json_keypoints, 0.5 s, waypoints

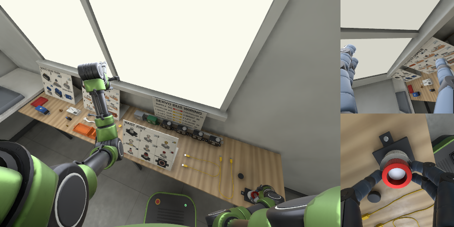R 233 -525 798, -2 1 -100, -83 56 2, 44, tips 0 -32 145, 12 29 146, -12 29 147. L 695 444 1285, 86 31 -41, -38 -14 -91, 126, tips 0 75 145, 12 -74 147, -12 -74 147. Base. Camera 106 8 1781, 59 6 -81, 11 -99 0
{"right": {"points": [235.2, -526.2, 918.2, 260.1, -543.0, 797.6, 206.7, -507.4, 798.7], "thumb": [0.0, -32.0, 145.3], "index": [11.5, 29.4, 146.3], "middle": [-11.5, 29.4, 146.6]}, "left": {"points": [592.1, 406.4, 1333.4, 667.3, 433.9, 1217.9, 723.0, 454.4, 1351.4], "thumb": [0.0, 75.2, 145.4], "index": [11.5, -74.1, 146.5], "middle": [-11.5, -74.1, 146.5]}, "base": [0.0, 0.0, 0.000]}

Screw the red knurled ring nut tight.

{"right": {"points": [236.0, -525.3, 919.2, 264.1, -507.6, 799.0, 206.2, -542.9, 799.4], "thumb": [0.0, -32.9, 145.2], "index": [11.5, 31.4, 146.3], "middle": [-11.5, 31.8, 146.6]}, "left": {"points": [592.1, 406.5, 1333.4, 667.2, 433.9, 1217.9, 722.9, 454.5, 1351.4]}, "base": [0.1, 0.1, 0.000]}
